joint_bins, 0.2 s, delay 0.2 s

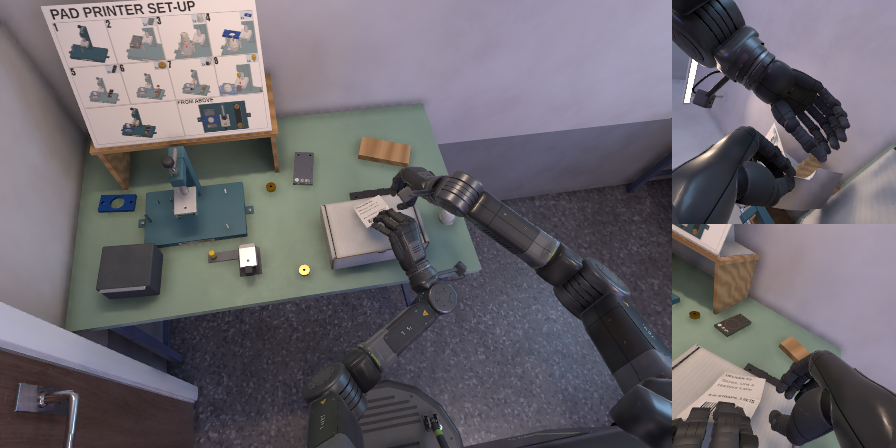R joints 55 18 -56 79 32 -66 51, 602 -45 141, 2 22 -98, 100 4 3, 22, tips 15 29 124, 21 66 125, 4 66 125, -12 66 121, -27 68 109. L joints 30 -3 -64 70 -77 -80 85, 551 1 147, 80 41 -43, -47 -1 -89, 0, tips 15 -42 124, 22 -52 126, 4 -52 125, -12 -50 121, -27 -50 109. Torso joints 355. Base. Camera 125 240 1004, 44 -12 -89, -17 -98 5

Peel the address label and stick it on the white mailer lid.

128 116 122 118 117 128 134 60 128 128 128 128 128 128 128 128 128 128 128 128 128 128 128 131 129 115 122 140 120 136 0 128 128 128 128 128 128 128 128 128 128 128 128 128 128 128 128 128 128 128
